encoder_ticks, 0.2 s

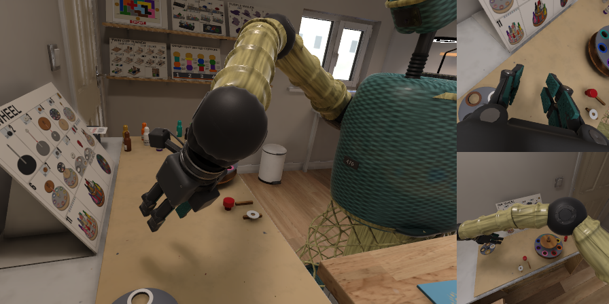R joints 120 -12 56 64 -72 -94 -53, 829 189 1011, 24 -52 -82, -90 -44 1, 46. Torso joints 535. Camera 882 577 1282, -36 -86 -38, -93 35 9
3415,1909,2689,2776,1228,982,1440,46,535

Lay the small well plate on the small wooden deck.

3385,1858,2694,2692,1189,1013,1342,46,536
